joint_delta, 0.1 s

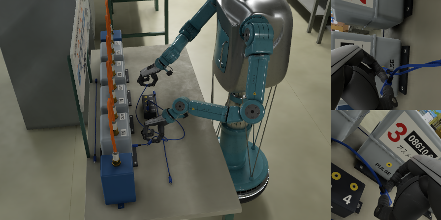R joints 37 18 -64 98 -6 -84 73, 484 -72 74, 10 -3 -99, 98 -16 10, 2, tips 18 35 106, 18 58 107, 7 45 61. L joints 13 43 -23 103 13 -51 -6, 511 357 85, 29 46 -84, -85 52 -1, 2, tips 17 -34 106, 19 -57 108, 7 -45 62. Torso joints 338. Base. Camera 590 1507 1204, -10 -77 -63, -99 13 -1

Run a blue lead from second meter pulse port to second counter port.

R461520528548488537558498t501507496i501493496m500500501 L522525462527563519442498t502492496i501508495m500500500 B500500500
